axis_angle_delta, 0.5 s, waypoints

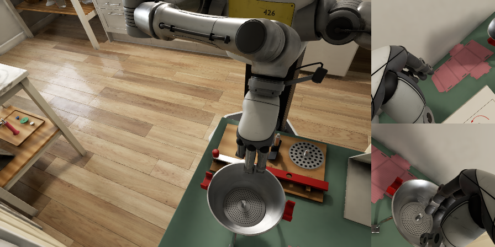R 573 214 215, 1 1 -100, 99 16 1, 29, tips 15 28 134, 26 73 135, 7 74 136, -10 43 71. L 448 504 338, 0 0 -100, -100 0 0, 104, tips 9 10 133, 25 -112 135, 6 -113 135, -11 -113 131. Base. Camera 860 300 676, -47 -46 -75, -57 81 -14

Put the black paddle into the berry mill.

right position: -14.7 -0.7 -0.8; rotation: -0.58 0.82 0.06 0.6; gripper: 2.9; thumb: 0.0 0.0 0.0; ring: 0.0 0.0 0.0
left position: 0.0 0.0 0.0
base: 0.0 0.0 0.0
